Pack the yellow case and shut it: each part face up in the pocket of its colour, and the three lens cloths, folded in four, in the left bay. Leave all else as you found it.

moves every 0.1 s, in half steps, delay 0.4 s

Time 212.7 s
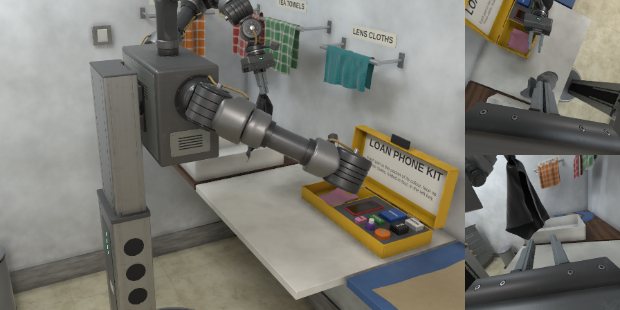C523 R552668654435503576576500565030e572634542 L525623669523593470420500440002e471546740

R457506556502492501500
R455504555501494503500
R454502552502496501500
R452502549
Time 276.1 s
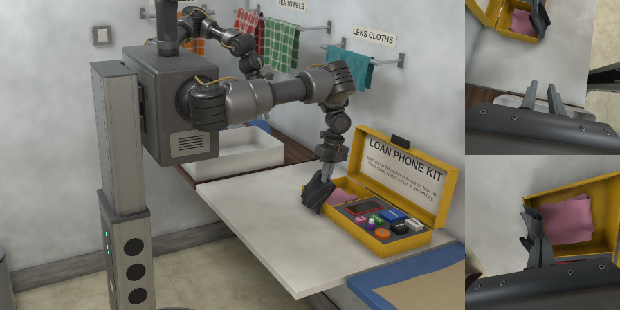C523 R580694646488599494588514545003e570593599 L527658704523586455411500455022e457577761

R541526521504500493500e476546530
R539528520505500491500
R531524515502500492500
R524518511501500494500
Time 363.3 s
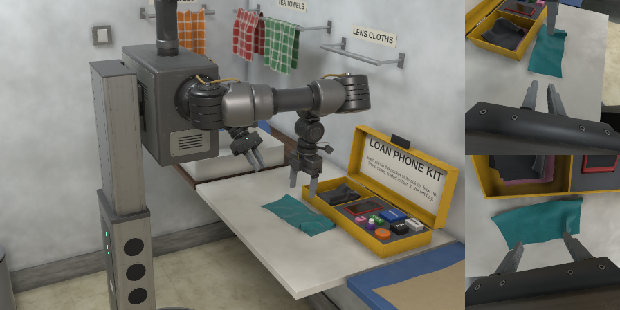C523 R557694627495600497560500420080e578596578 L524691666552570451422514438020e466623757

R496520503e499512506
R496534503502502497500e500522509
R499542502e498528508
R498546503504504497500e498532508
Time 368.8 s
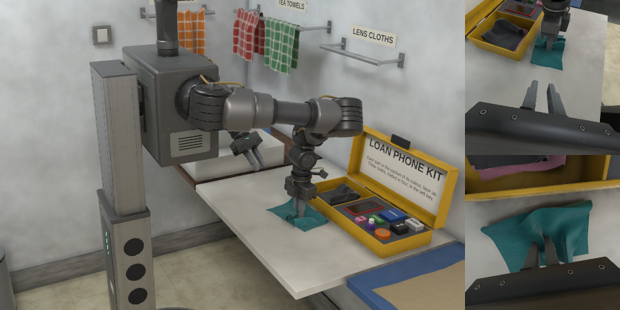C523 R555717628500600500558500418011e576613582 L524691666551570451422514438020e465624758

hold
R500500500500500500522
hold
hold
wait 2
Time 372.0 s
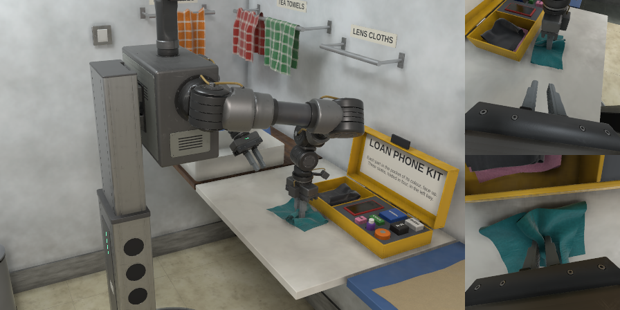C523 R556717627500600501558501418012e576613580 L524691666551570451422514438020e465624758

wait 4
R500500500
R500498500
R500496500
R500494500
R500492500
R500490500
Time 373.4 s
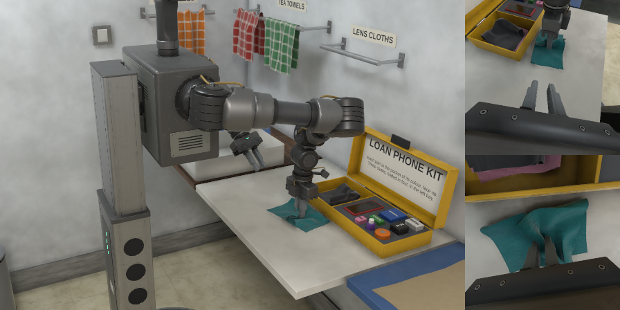C523 R556716627500600501558501418011e576612580 L524691666551570451422514438020e466624758

hold
R501496498
R501498498
hold
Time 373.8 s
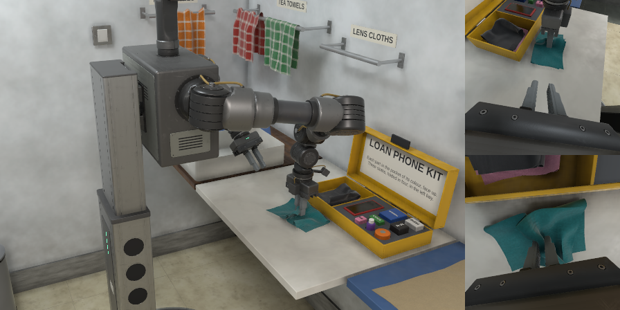C523 R556715627500600501558501418011e576611580 L524691666551570451422514438020e465624758

hold
hold
R500502500
R500506500
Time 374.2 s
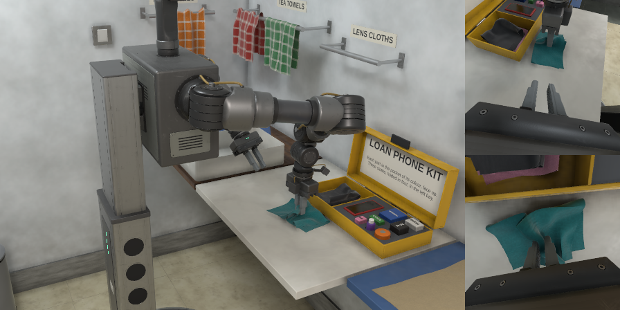C523 R556714627500600501558501418011e577611579 L524691666551570451422514438020e465624758

R500508500
R498510499
R498512499
R500512500
R500508500
R500506500
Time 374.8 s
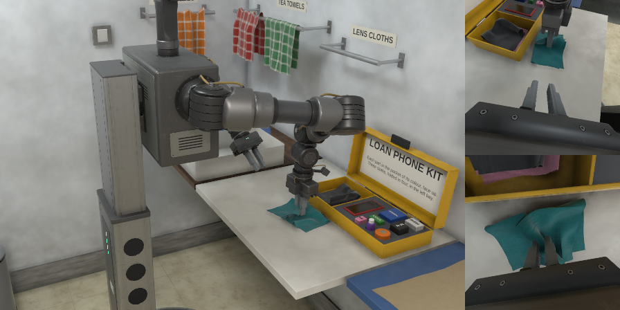C523 R556715627500600501558501418011e576611580 L524691666551570451422514438020e465624758

hold
hold
hold
hold
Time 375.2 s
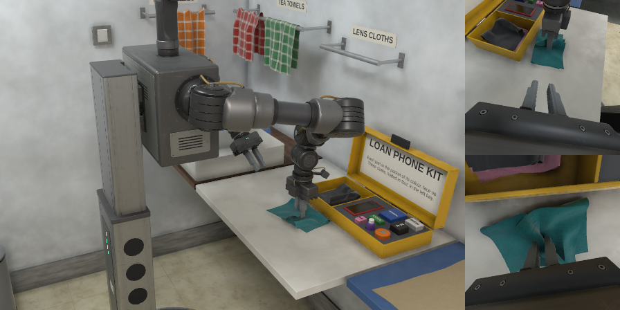C523 R556717627500600501558501418011e576613580 L524691666551570451422514438020e465624758

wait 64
L508506491497500501500
L514512483
L525518473496502503500e533510482
L530522467495504504500e539514476
R500500500 L534524464494504503500e541516472
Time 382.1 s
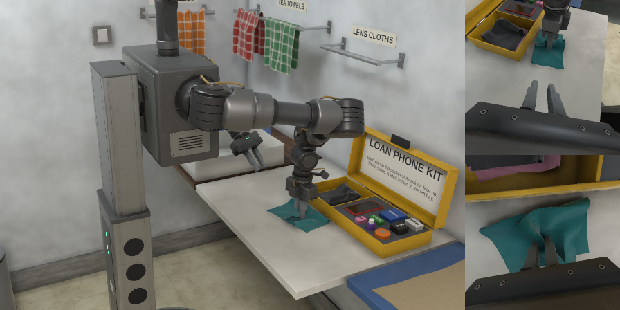C523 R556717627500600501558501418011e576613580 L524691666551570451422514438020e465624758

L531526465494502503500
L531524465494502503500
L531524465495502504500
L532524463495504504500
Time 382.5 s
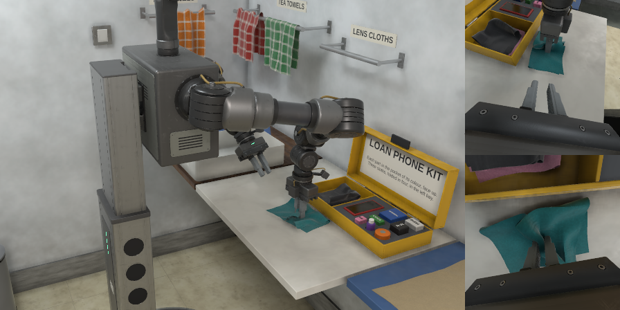C523 R556717627500600501558501418011e576613580 L530695660549570448421510439020e471626754

L534524464496504503500
L534524464495502502500
L531526465494502503500
L528528467494502503500
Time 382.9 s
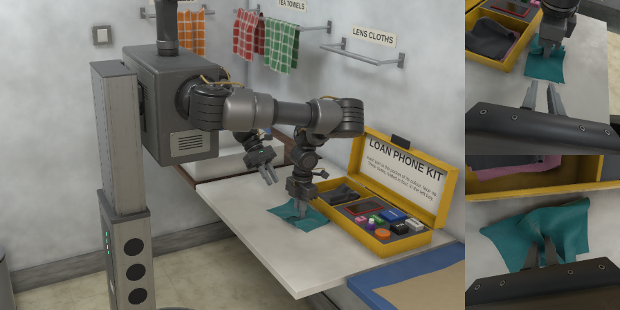C523 R556717627500600501558501418011e576613580 L536701653546569444420505441020e479630748

L527532469496502503500
L519540474
L514544480
L507538488
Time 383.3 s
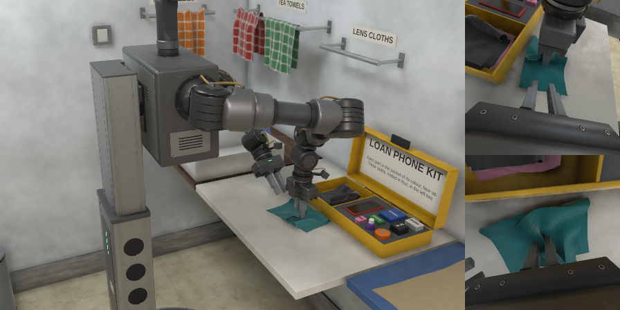C523 R556717627500600501558501418011e576613580 L543706646543567440418501442020e485635741

L503528490
L502514497500500500500
hold
hold
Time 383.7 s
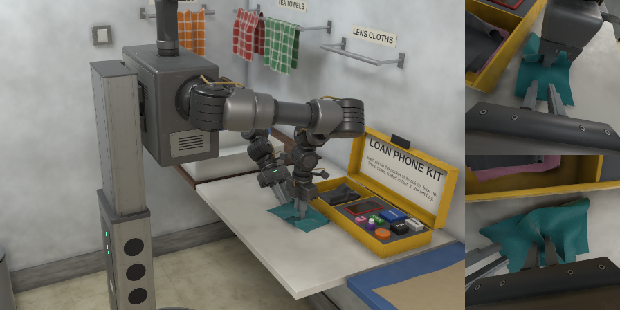C523 R556717627500600501558501418011e576613580 L547714641542567439418500443020e488641734

hold
R503500499500500500508 L497510501
R504500497
R505500496
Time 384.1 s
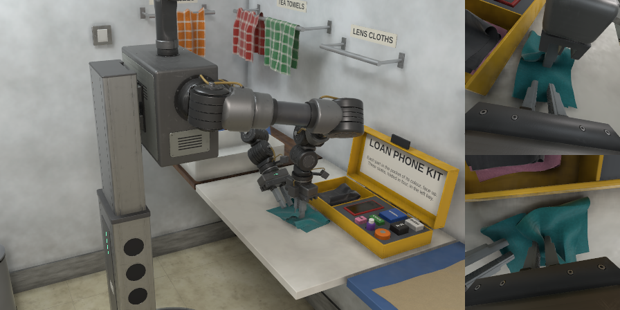C523 R556717627500600501558501418011e576613580 L547715640543566439418500443020e489643732

R506500494500500500508
R506498494
R506498494
R506500494
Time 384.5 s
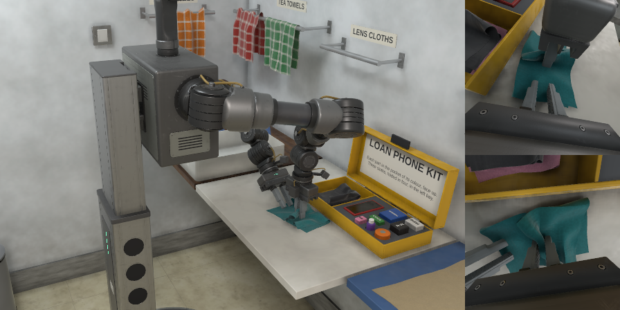C523 R556717626500600501558501418012e576613580 L547715640543566438418500443020e488643733

hold
R504502493
hold
R505500496
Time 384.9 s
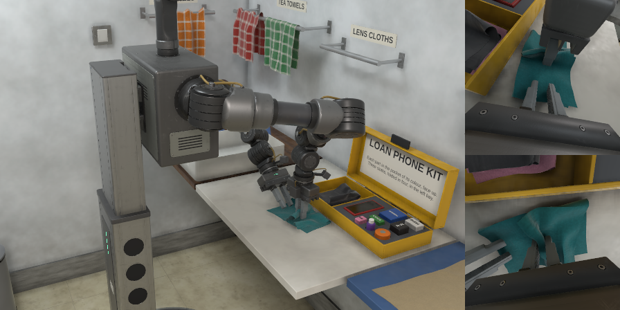C523 R557717625500600501558501418013e577613578 L547715640543566438418500443020e488643733

hold
hold
hold
R505500496498502499509
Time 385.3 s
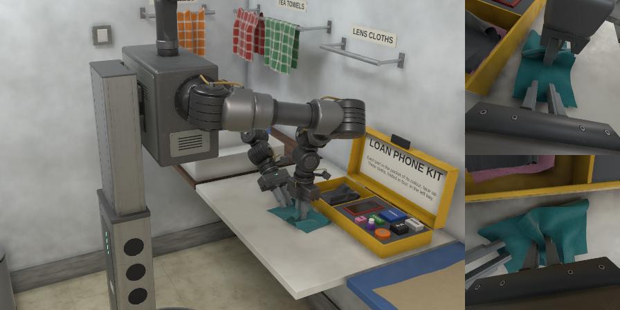C523 R557717625499600501558501418013e577613578 L547715640543566438418500443020e488643732

R506500494
R507500492
R508502491498500499509
hold
R505500496498500499497
hold
R500500500
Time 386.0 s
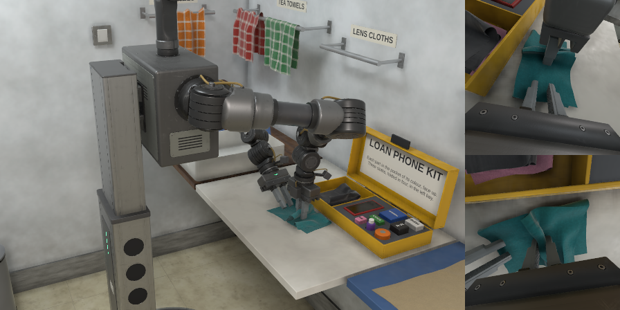C523 R557717625499600501557501418014e577613577 L547715640543566438418500443020e488643732

R500500500500500500497
hold
hold
hold
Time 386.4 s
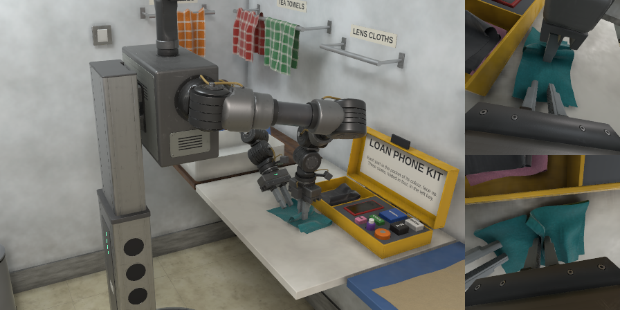C523 R558717624500600500557500418009e577613577 L547715640543566438418500443020e488643732

hold
hold
R500502500500500500495
hold
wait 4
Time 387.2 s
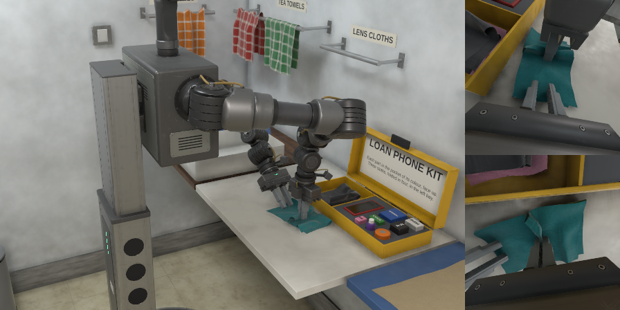C523 R558717624500600500557500418003e577613577 L547715640543566438418500443020e488643732

hold
hold
R502502501
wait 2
L493496508
L490482513
L486464520e494468527
L479454525501500498500e488464534
L469456531502498497500e477466540
L460464535505496496500e468476541
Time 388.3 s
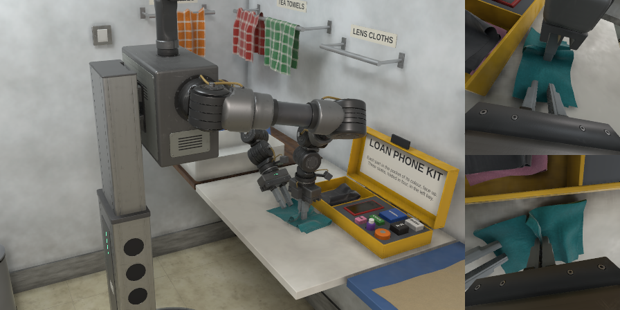C523 R558717624500600500557500418002e577613577 L547715640543566439418500443020e488643733

L457468536506496494500
L457470536506496494500
L459470536504496493500
L459470536504498493500
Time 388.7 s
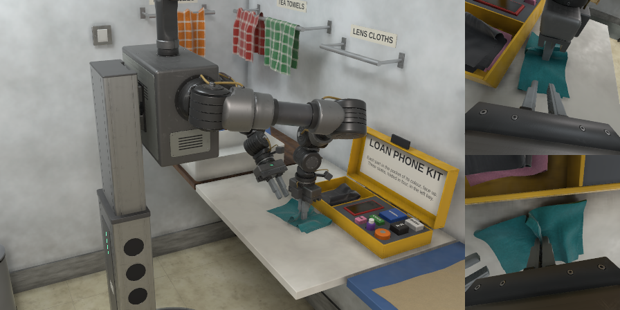C523 R558717624500600500557500418002e577613577 L543707645544567440418501442020e486637739

L457470536504498493500
L460470535506496494500
L468476528505496496500
L476482519502498497500
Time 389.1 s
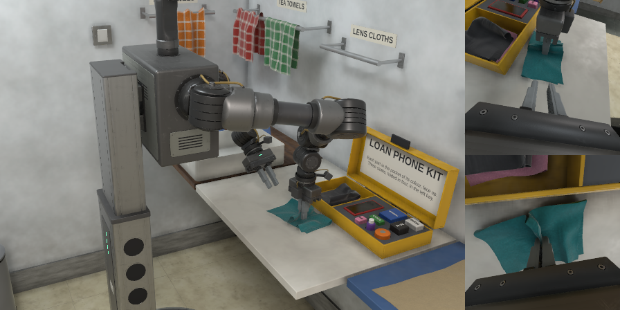C523 R558717624500600500557500418002e577613577 L534701652549567444420507440020e477633748

L488492509501500498500
hold
L500500500
hold
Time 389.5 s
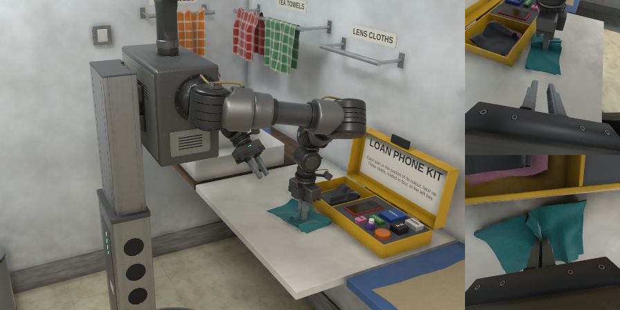C523 R558717624500600500557500418002e577613577 L526695659553566447422513438020e468630754

hold
R500496500
R500490500
R500482500
R500478500
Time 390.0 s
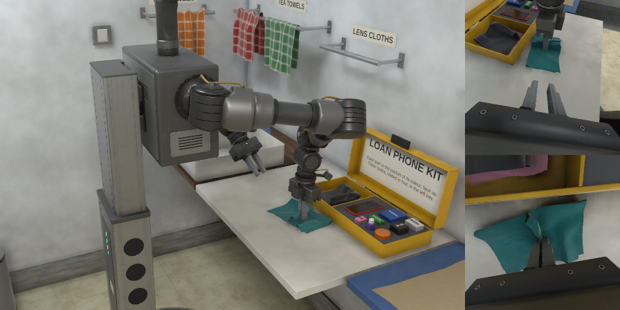C523 R558717624500600500557500418002e577613577 L524694661553566447422513438020e465630756

R501476498
R501476498e503478499
R500474500e503476499
R500476500e502478501
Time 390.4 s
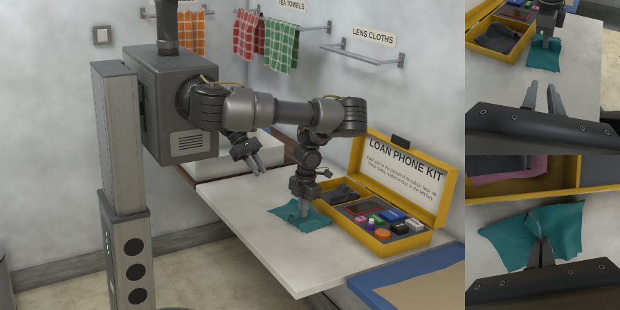C523 R558715624500600501557500418002e577611577 L524694661553566447422513438020e465630756

R500480500
R500488500
R498494499
hold
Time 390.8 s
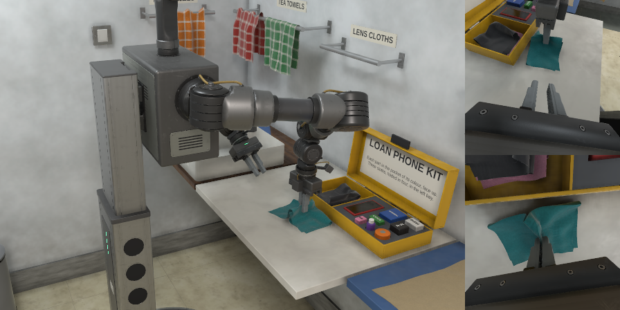C523 R558709624500600501557500418002e578607576 L524694661553566447422513438020e465630756

hold
hold
R499492502500498500500
R497484501500496500500
